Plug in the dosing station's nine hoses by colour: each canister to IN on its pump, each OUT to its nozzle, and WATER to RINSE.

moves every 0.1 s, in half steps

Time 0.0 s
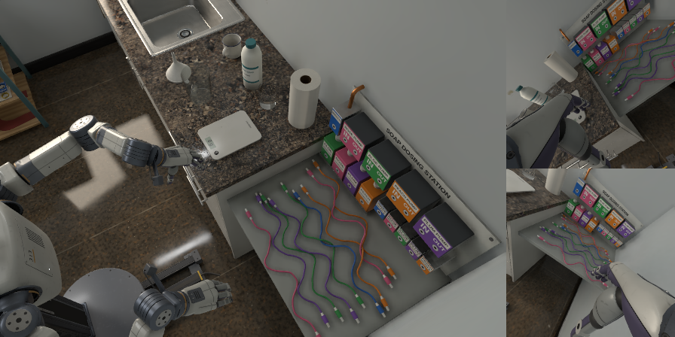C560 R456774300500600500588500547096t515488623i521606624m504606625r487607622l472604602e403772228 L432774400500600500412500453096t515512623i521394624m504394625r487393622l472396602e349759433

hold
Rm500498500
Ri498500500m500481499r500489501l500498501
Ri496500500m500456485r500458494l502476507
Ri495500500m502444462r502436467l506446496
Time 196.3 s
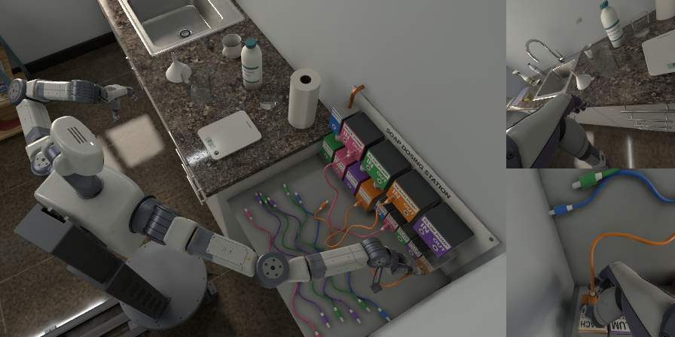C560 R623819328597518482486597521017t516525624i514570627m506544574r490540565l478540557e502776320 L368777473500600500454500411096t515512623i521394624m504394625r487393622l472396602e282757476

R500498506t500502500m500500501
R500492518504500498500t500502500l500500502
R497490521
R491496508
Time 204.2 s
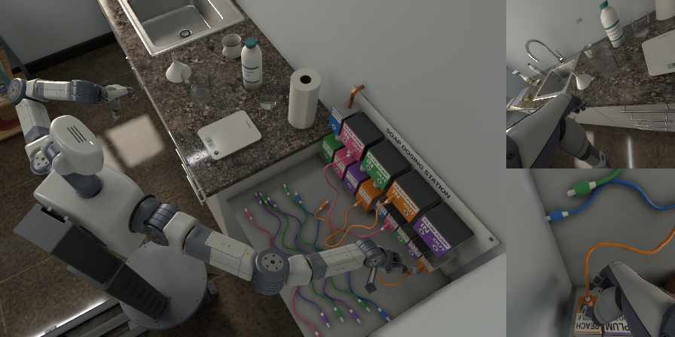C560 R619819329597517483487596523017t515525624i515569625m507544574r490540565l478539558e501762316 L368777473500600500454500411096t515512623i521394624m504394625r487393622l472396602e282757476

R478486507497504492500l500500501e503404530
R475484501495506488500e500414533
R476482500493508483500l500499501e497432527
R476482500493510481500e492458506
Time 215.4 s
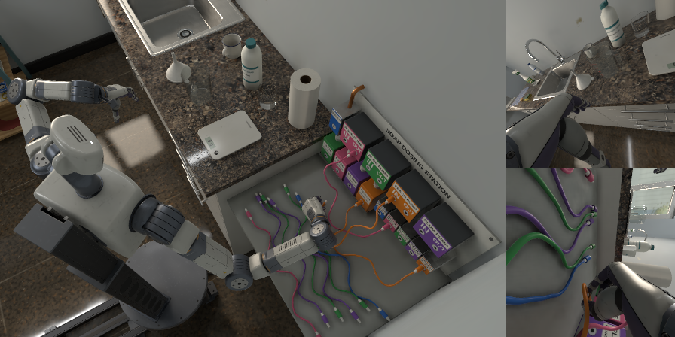C560 R549832394553567553429501570003t515533624i517558626m507544570r490540562l479539556e473828331 L368777473500600500454500411096t515512623i521394624m504394625r487393622l472396602e282757476

R450448442t501515495i501484494m500500497r500500497l500500498
R465446437t502518494i504481493m500500497r500501497l500500498e487498472
R482442433t502521493i504479492m500500497l500500498e502482459
R492438431t502523492i504477490m500500497r500501497l500501498e510472450
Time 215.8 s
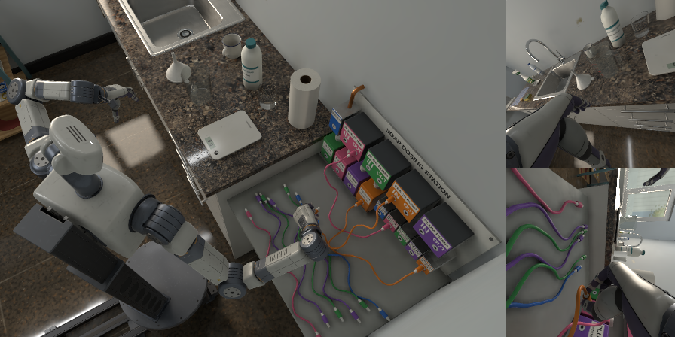C560 R541821381553567553429501570003t515533624i519558626m507544567r490541559l479540553e470828323 L368777473500600500454500411096t515512623i521394624m504394625r487393622l472396602e282757476

R499440435501500499500t502521493i500479491m500500497e514476467
R515442460508504494500t503513496i499487495m500500497r500501498l500501499
R532448491516510485500t504516495i503485494m500501498l500501499
R549456520520518478500t504519494i502482493r500501499
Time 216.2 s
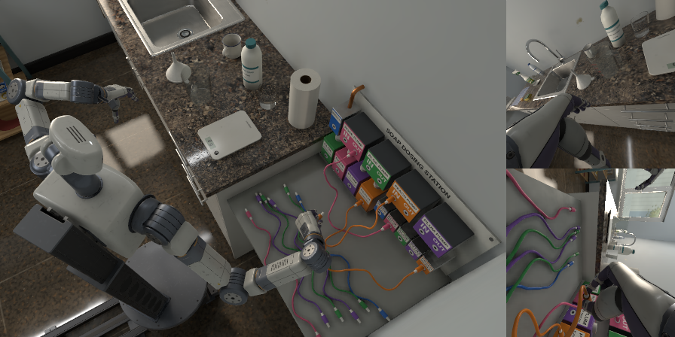C560 R543809373557561555431500572003t515533625i517558626m507544563r490542557l478541551e472825320 L368777473500600500454500411096t515512623i521394624m504394625r487393622l472396602e282757476

R559462536524522473500t502514496i501487495r500501499l500501499
R563458540525524472500t501515495i501486495
R563454538524524470500t502517494i502483493
R564448530521526473500t502520493i503481492
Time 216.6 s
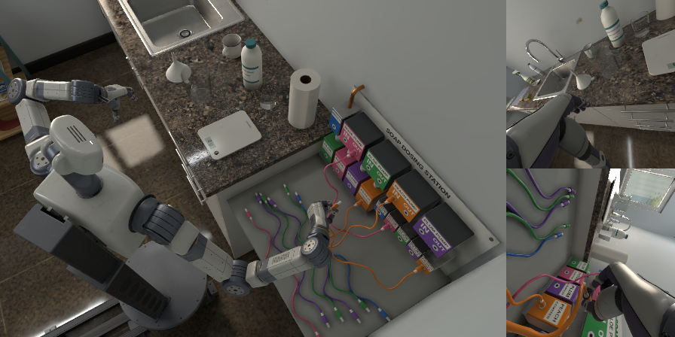C560 R557799380576539552443500582004t515533625i516558626m507545563r490543556l478542551e474827327 L368777473500600500454500411096t515512623i521394624m504394625r487393622l472396602e282757476

R565444523518526476500t502522492i503478491
R566440513513526479500t503525490i503476489
R567440506508524483500t503527489i501474488
R569444498501524490500t505526490
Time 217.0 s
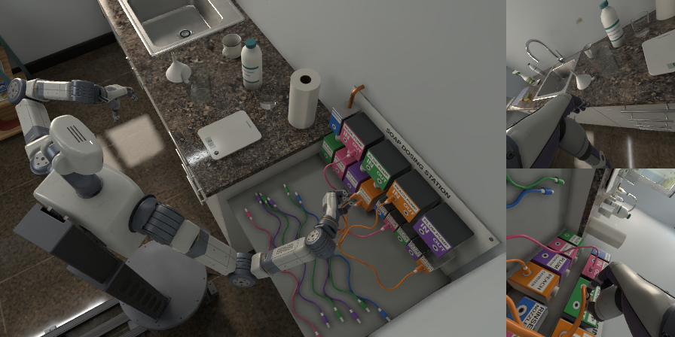C560 R569788382587524542457499590003t513533624i518557626m507545563r490543556l478542551e479824333 L368777473500600500454500411096t515512623i521394624m504394625r487393622l472396602e282757476

R573448490493522496500
R575462479482516505500e559432488
R575480467470510516500e564412477
R567498458460504523500
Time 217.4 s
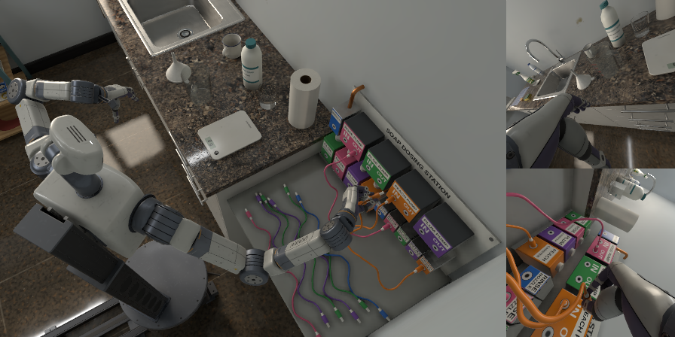C560 R586779378592530527469509595003t515533624i516558626m507545563r490543556l478542551e490811331 L368777473500600500454500411096t515512623i521394624m504394625r487393622l472396602e282757476

R554512452455500527500
R541524445453494528500
R532528446453490528500
R528524460464490522500
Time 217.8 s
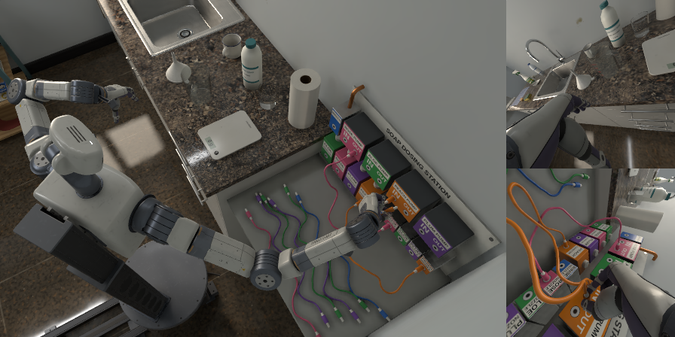C560 R595783368584551518464529589003t516533624i516558626m507545563r490543556l478542551e500789324 L368777473500600500454500411096t515512623i521394624m504394625r487393622l472396602e282757476

R527516476475492516500
R526512491486494509500t501523491i504477490
R527506497492496506500t501521492i504479491
R520504502495498503500t500517494i502483493
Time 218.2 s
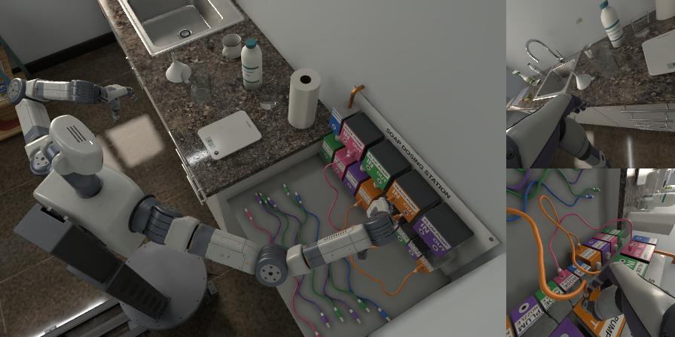C560 R600787364577563513455538581003t515533624i517558626m507545563r490543556l478542550e504775324 L368777473500600500454500411096t515512623i521394624m504394625r487393622l472396602e282757476

Rt500513496i501487495
hold
hold
hold
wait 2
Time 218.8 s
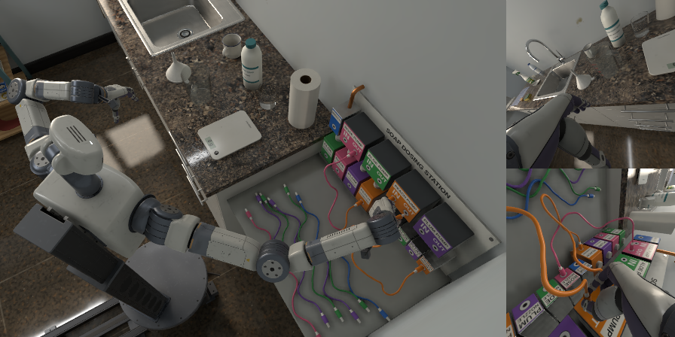C560 R602787364577563512455539580004t515533624i516558626m507545563r490543556l478542550e504773326 L368777473500600500454500411096t515512623i521394624m504394625r487393622l472396602e282757476

R502504504
R505504507
R506504508t499513496
R507500507
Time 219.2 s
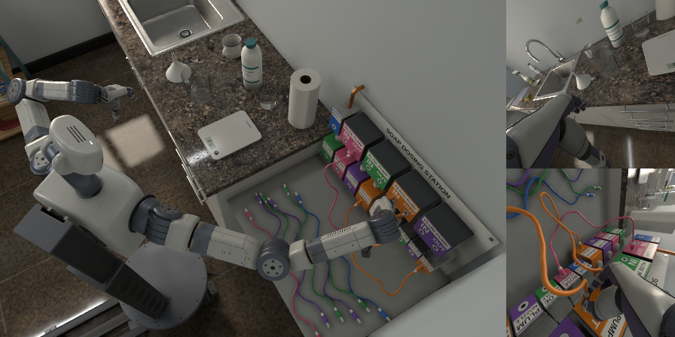C560 R602788365577563512455539580004t515533624i516558626m507545563r490543556l478542550e505773327 L368777473500600500454500411096t515512623i521394624m504394625r487393622l472396602e282757476

R509502505
R509500505
hold
Rt499514496i503485495
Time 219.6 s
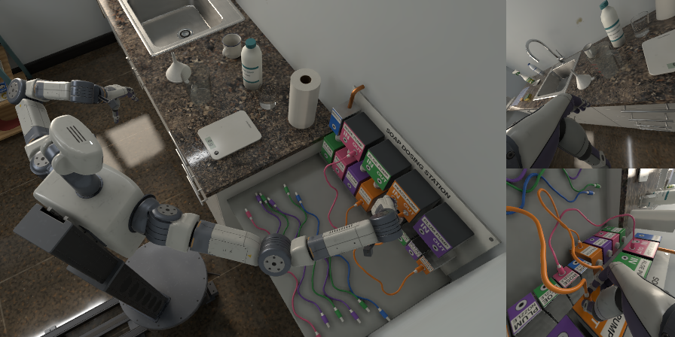C560 R604788365577563512455539580004t515533624i516558626m507545563r490543556l478542550e506772330 L368777473500600500454500411096t515512623i521394624m504394625r487393622l472396602e282757476

R501500501
Rt499513496i503486495
Rt499516495i502484494
Rt499518494i502481493
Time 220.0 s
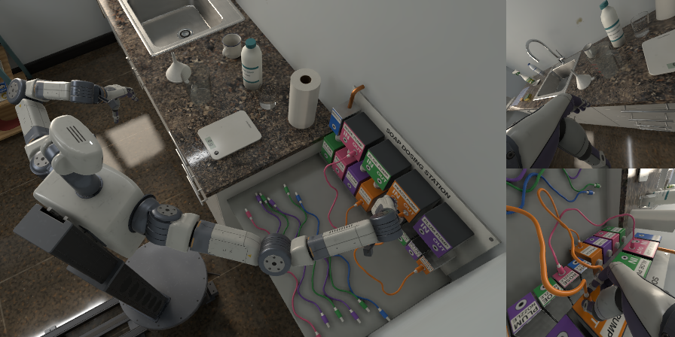C560 R604788365577563512455539580004t515533625i517558626m507545563r490543556l478542550e506772330 L368777473500600500454500411096t515512623i521394624m504394625r487393622l472396602e282757476

Rt500521492i503479491
Rt500523491i504476490
Rt501525490i504474488
Rt501526489i501473487
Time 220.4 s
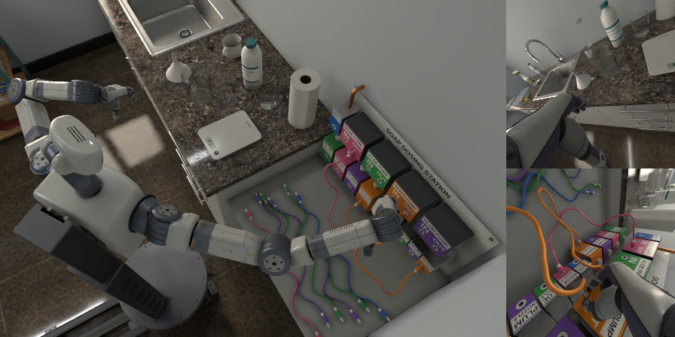C560 R604788365577563512455539580002t514534624i519558626m507545563r490543556l478542550e506772330 L368777473500600500454500411096t515512623i521394624m504394625r487393622l472396602e282757476

R501502501t502527489i503472486
R506502503t502527488i504471485
R510502504i505470485
R513500504t502528488
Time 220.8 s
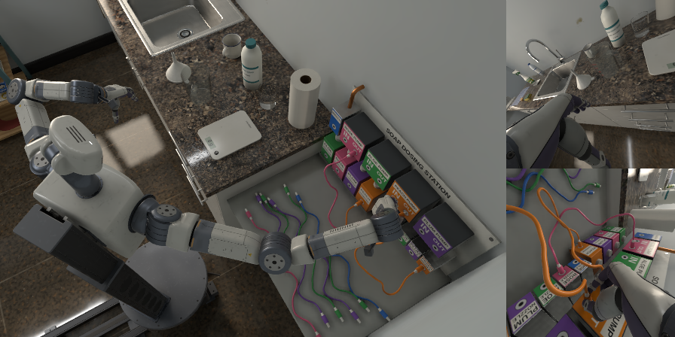C560 R604788366577563512455539580002t514534624i516558626m507545563r490543556l478542550e506772332 L367777473500600500454500411096t515512623i521394624m504394625r487393622l472396602e282757476

R516500506
R513500506
R510500507
hold
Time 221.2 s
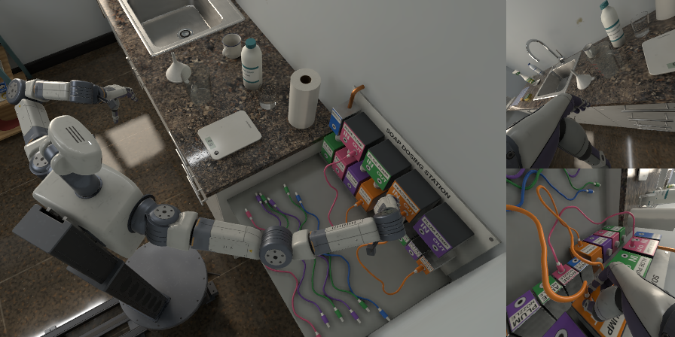C560 R606787366576563512455539580002t514534624i516558626m507545563r490543556l478542550e507769335 L367777473500600500454500411096t515512623i521394624m504394625r487393622l472396602e282757476

hold
hold
R506504503t501516495i503483494
R503504503t500502500i500498500
R503504503t500498500i500502500
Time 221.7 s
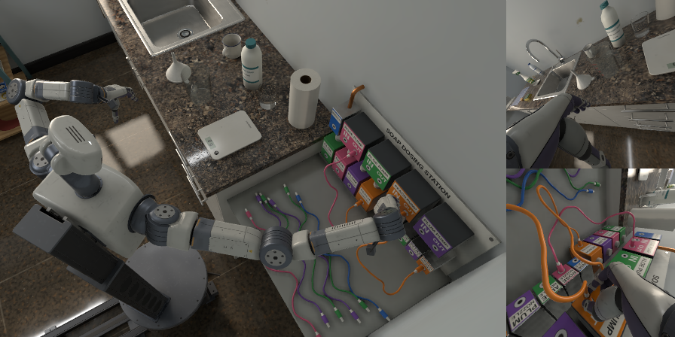C560 R606787366576563512455539580003t514534624i516558626m507545563r490543556l478542550e507770335 L367777473500600500454500411096t515512623i521394624m504394625r487393622l472396602e282757476

R501504501t500496500i499504500
R494506495501500499500t500495499i499507499m500500502r500499502l500499501
R487504488504498496500t501495500m500498504r500499504l500499503
R483504483505498494500t501497500i499503499m500497506l501498506
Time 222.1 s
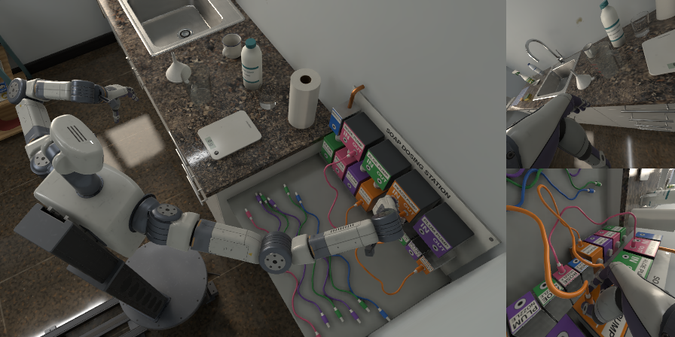C560 R605789366577562513455539580012t514528624i515565626m507545565r490542558l478541552e505772330 L368777473500600500454500411096t515512623i521394624m504394625r487393622l472396602e282757476

R484500485505496494500t501500501m500500505r500499506l501499504e484508446
R488500492i500499500m500500504
Rt500502500r500500503l500500502
R499500501m499500502r500500502
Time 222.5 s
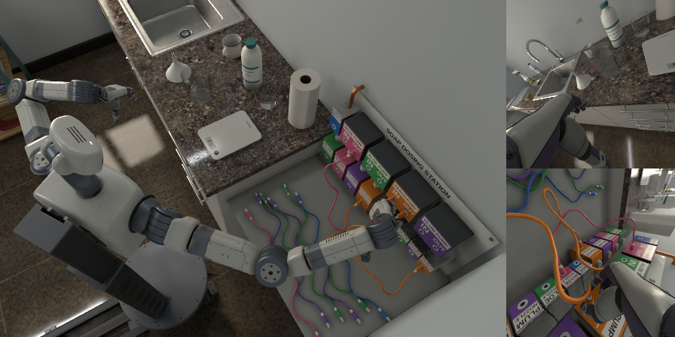C560 R602788364579559516455538581011t515528625i515565625m507543570r490541563l478540556e503774323 L368777473500600500454500411096t515512623i521394624m504394625r487393622l472396602e282757476

Rm499500502r500500502
Rm500500502l500500502
Rm500500502r500500502
Rm500500502
R500500500499500499500t500505500i500495500m500501502l501499501
